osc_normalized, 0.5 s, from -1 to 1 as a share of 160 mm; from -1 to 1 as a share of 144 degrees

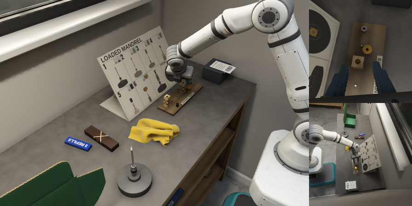R 600 -110 93, 6 -53 -85, -99 -15 2, 40. Camera 190 775 752, 42 -65 -63, -84 -54 0

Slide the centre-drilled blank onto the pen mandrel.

[0.034, -0.111, -0.007, -0.010, -0.006, -0.019, 0.28]
